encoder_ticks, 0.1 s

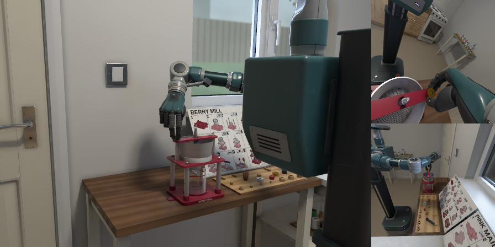R joints 88 16 -82 74 122 -91 -80, 494 68 226, 0 0 -100, -77 64 0, 20, tips 15 30 125, 24 65 126, 7 65 126, -10 40 65, -21 39 58. Torso joints 678. Base. Camera -409 549 445, 86 -49 -18, -49 -87 2
3044,2233,1119,2889,3437,1009,1136,20,15,30,125,24,65,126,7,65,126,-10,40,65,-21,39,58,678,0,0,2048

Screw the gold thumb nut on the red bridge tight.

3044,2247,1119,2908,3432,1035,1173,4,17,43,120,23,56,123,6,56,122,-10,40,62,-20,39,56,678,0,0,2048
